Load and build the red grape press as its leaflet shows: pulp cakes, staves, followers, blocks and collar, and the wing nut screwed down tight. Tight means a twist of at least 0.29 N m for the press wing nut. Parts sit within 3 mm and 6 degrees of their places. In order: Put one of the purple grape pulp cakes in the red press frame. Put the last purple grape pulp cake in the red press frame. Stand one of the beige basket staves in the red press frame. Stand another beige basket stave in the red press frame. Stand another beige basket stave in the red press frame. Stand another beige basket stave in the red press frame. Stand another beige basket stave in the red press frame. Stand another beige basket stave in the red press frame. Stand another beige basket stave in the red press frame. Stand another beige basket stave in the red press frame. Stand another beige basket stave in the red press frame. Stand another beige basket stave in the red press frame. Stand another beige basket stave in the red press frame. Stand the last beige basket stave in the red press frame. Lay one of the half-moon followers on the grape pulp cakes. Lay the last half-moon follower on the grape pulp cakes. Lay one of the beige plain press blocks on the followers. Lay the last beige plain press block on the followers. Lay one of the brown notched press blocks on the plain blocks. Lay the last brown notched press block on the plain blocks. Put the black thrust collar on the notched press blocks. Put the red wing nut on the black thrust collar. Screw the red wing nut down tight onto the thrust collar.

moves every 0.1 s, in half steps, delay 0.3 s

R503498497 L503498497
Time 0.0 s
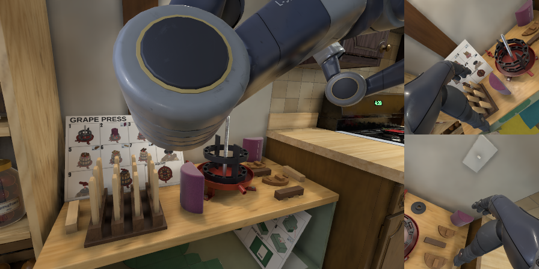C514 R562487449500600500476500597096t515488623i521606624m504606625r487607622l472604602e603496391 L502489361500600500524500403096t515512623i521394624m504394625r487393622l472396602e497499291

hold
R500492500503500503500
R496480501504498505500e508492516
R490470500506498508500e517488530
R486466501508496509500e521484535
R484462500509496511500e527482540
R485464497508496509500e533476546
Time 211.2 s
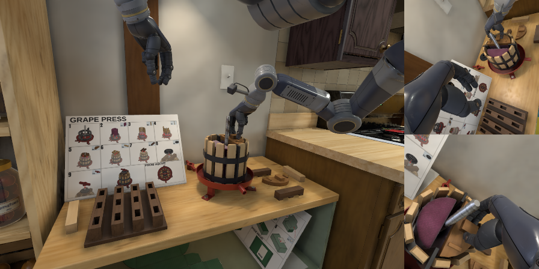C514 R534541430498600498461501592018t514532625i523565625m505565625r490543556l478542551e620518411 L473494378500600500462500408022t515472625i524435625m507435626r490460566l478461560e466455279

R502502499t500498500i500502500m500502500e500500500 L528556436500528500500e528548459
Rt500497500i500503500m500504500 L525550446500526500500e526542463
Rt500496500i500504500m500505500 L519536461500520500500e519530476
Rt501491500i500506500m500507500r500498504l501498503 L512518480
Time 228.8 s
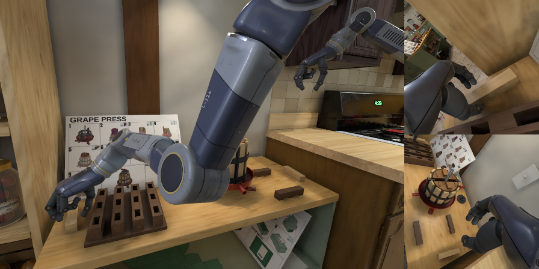C514 R597494429500600500408500538029t515525624i524569625m507568625r490540566l478539559e686483402 L416586364485599491586517548038t515480625i524427625m507427626r490460566l478461560e499533322

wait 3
L499498498
hold
hold
L500500497
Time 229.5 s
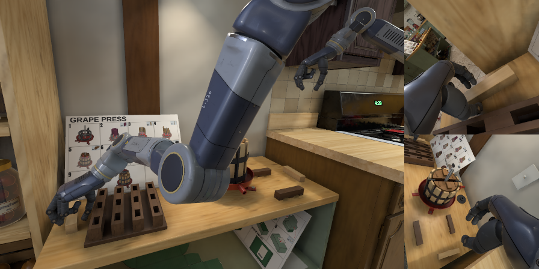C514 R597494429500600500408500538029t515525624i524569625m507568625r490540566l478539559e686483402 L416587364485599491586517548038t515480625i524427625m507427626r490460566l478461560e499533322

hold
Lt500493500i500504500m500505500
Li500505500m500506500
Lt500493500i500505500m500506500
Lt500494500i500505500m500506500
Lt500494500i500505500m500506500
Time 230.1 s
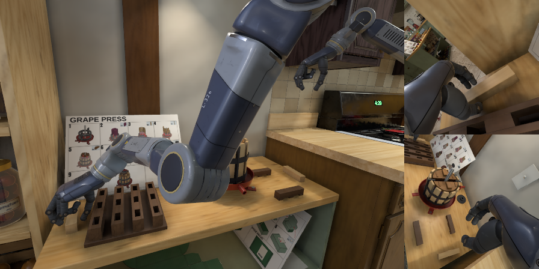C514 R597494429500600500408500538029t515525624i524569625m507568625r490540566l478539559e686483402 L416587364485599491586517548030t515475625i524430625m507431626r490460566l478461560e499533322

Lt500499499i500505500m500501499
Lt500494498i500503499m499504498
Lt501485496i499506498m499507497r500500498l501499498
Lt502477493i499508497m499511496r500500497
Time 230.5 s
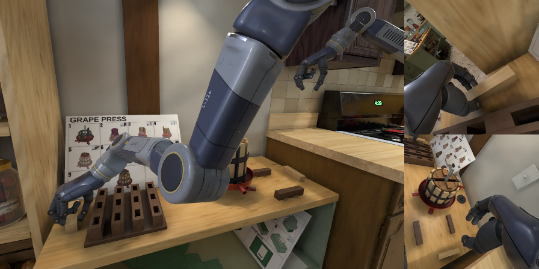C514 R597494429500600500408500538029t515525624i524569625m507568625r490540566l478539559e686483402 L416587364485599491586517548024t515472625i524434626m507434626r490460566l478461560e499533322

Lt502476492i498510497m500511496l501499497
L502494499r500500497
L502474499r500500497l500500498
L506452501500502500500m499512496l500500498
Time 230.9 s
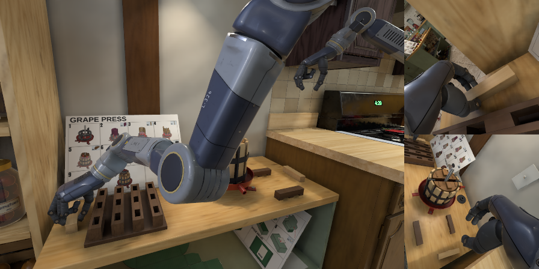C514 R597494429500600500408500538029t515525624i524569625m507568625r490540566l478539559e686483402 L416587364485599491586517548021t515471625i524435625m506435625r490460563l479460557e499533322

L521434506500508500500r500500497l500500498
L539426512500516500500
L556426521500524500500r500499497l500499498
L570430525500530500500e543514480
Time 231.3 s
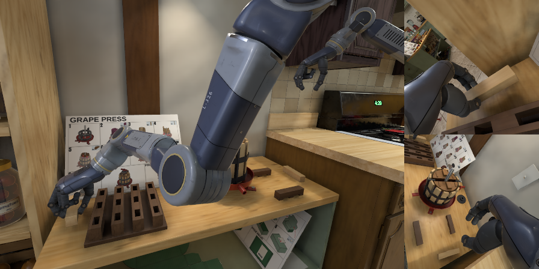C514 R597494429500600500408500538029t515525624i524569625m507568625r490540566l478539559e686483402 L418578364485599492587517546021t515471624i523435625m506435626r490460560l479460555e501533321

L575432529500534500500e544512482
L575432529500534500500r500499498l500499498e542512488
L575434529500534500500e536510494
L577434530500534500500
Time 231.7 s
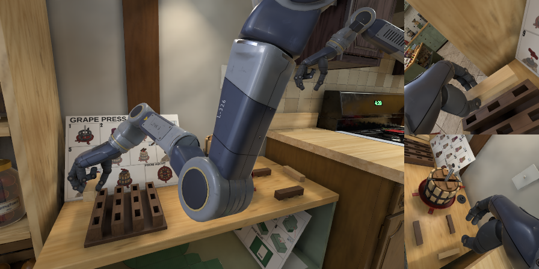C514 R597494429500600500408500538029t515525624i524569625m507568625r490540566l478539559e686482402 L432563370483598495595517526021t515471624i523435625m506435626r490459558l478459553e510537317

L574434530500534500500r499499499
L577434530502534499500
L577438530500534497500
L579444530499536498500
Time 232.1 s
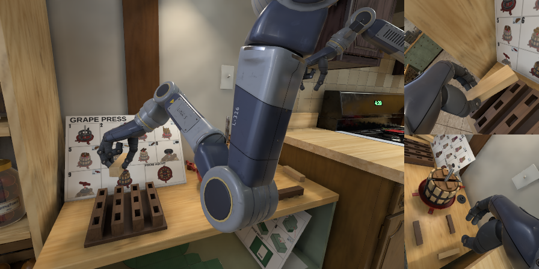C514 R597494429500600500408500538029t515525624i524569625m507568625r490540566l478539559e686483402 L448548377482598499598518501021t515471624i523435625m506435626r490458556l478458551e518538316

L581450532500536500500
L581456532500536500500
L579464530500536500500e484496506
L581472532502536499500e482496507
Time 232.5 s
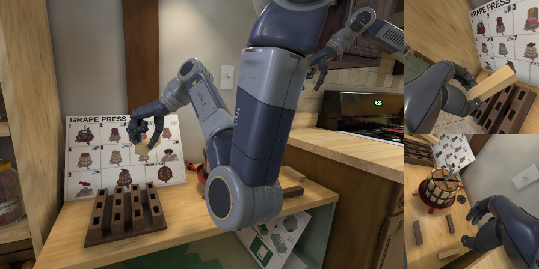C514 R597494429500600500408500538029t515525624i524569625m507568625r490540566l478539559e686483402 L466535385483598504595518475021t515471624i523435625m506435626r489458556l478458551e518538317

L579480530500536497500
L579486530499536498500
L579492530500536500500
L581496532502536499500
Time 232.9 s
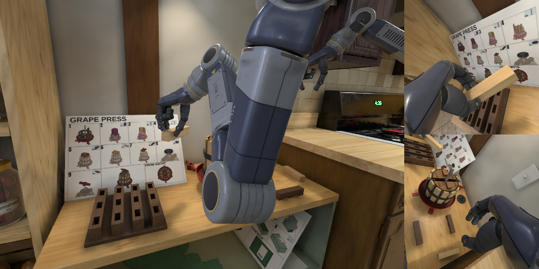C514 R598494429500600500408500538029t515525624i524569625m507568625r490540566l478539559e686483402 L483529392485598508585518450021t515471624i523435625m506435626r489458556l478458551e515538318

L581498532502536499500
L579498530502538499500e483496514
L579498530502538499500e477494519
L578500532500536500500e475490526
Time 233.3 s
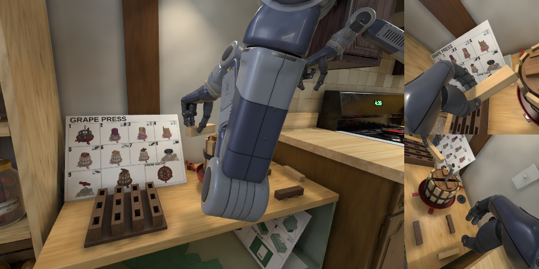C514 R598494430500600500408500538029t515525624i524569625m507568625r490540566l478539559e686483402 L501528400487598512568518429021t515471624i523435625m506435626r489458556l478458551e514538321

L570504541499534498500e473488533
L558508548500530497500e471486537
L531512550502520499500t501478493r500499500e474488532
L503514542502510499500e481492521
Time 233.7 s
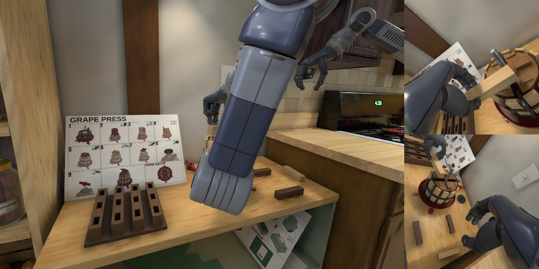C514 R598494429500600500408500538029t515525624i524569625m507568625r490540566l478539559e686482402 L518528408491599515546517413021t515471624i523435625m506435626r489458556l478458551e509536326

L493508524e491496508
R499498496
hold
hold
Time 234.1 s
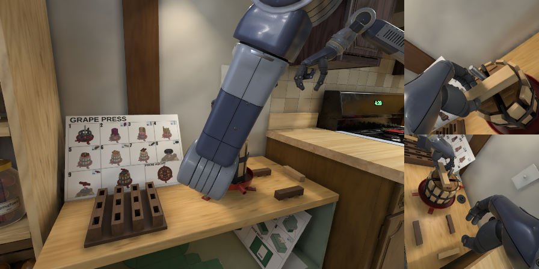C514 R598494430500600500408500538029t515525624i524569625m507568625r490540566l478539559e686483402 L522531417493599515537517409021t515471625i523435625m506435626r490457556l478458551e505534331

hold
hold
L497500497
hold
hold
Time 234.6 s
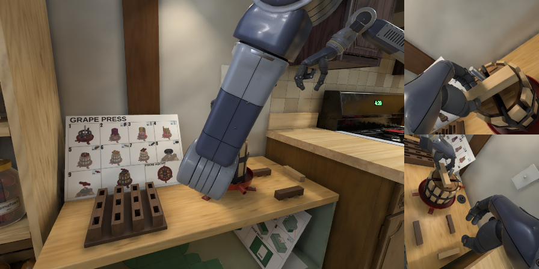C514 R598494429500600500408500538029t515525624i524569625m507568625r490540566l478539559e686483402 L522531417493598516537517409021t515471625i523435625m506435626r490457556l478458551e505534331

hold
L497502500496502498500
L495504504492502496500
L497506503495502497500
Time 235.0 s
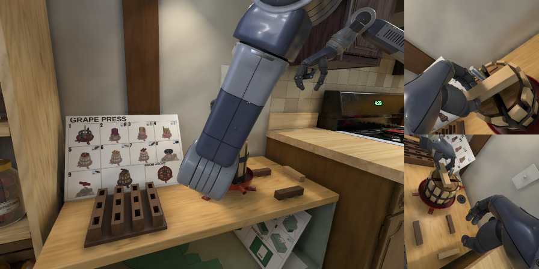C514 R598494429500600500408500538029t515525624i524569625m507568625r490540566l478539559e686483402 L522531417493598516537517409021t515471625i523435625m506435626r490457556l478458551e505534331

L499508498
L499512496
L500516497
L500518497
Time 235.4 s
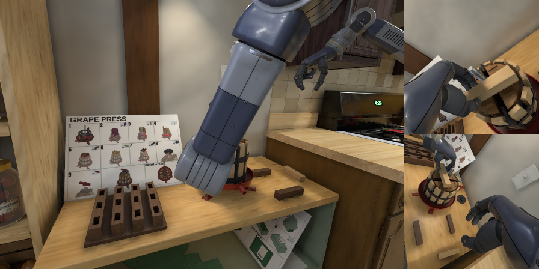C514 R597494430500600500408500538029t515525624i524569625m507568625r490540566l478539559e686483402 L521533418496599512536513408021t515471625i523435625m506435626r490457556l478458551e504533332

L499516498
L499512498
L499508498
hold
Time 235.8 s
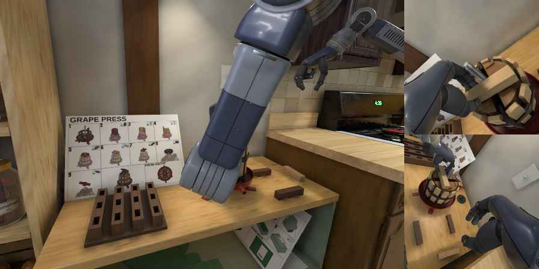C514 R598494429500600500408500538029t515525624i524569625m507568625r490540566l478539559e686483402 L521537418495599512536513408021t515471625i523435625m506435626r490457556l478458551e507535329

L499500496
hold
hold
R503522503500496497500t500496500i500504500m500505500 Lt500483495i499508498m500508497
